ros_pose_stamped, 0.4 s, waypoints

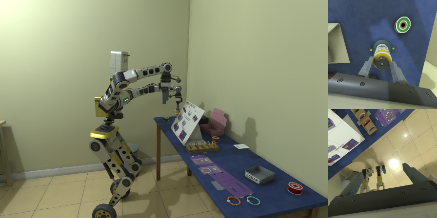R 475 -259 362, 0 0 -100, 0 -100 0, 110. L 502 454 144, 0 0 -100, -11 99 0, 48. Base. Camera 644 -1459 589, -14 96 -23, 99 15 1
right_pose: {position: {x: 0.4748, y: -0.2592, z: 0.3625}, orientation: {x: -1.000, y: 0.000, z: 0.000, w: 0.000}}
right_gripper: {position: 0.1100}
left_pose: {position: {x: 0.5024, y: 0.4543, z: 0.1435}, orientation: {x: 0.053, y: -0.999, z: -0.002, w: 0.001}}
left_gripper: {position: 0.0480}
base: {forward: 0.0000, left: 0.0000, turn_left: 0.000}

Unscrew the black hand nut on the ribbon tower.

left_pose: {position: {x: 0.5025, y: 0.4543, z: 0.1436}, orientation: {x: 0.054, y: -0.999, z: -0.002, w: 0.001}}
left_gripper: {position: 0.0210}
base: {forward: -0.0001, left: 0.0000, turn_left: 0.000}
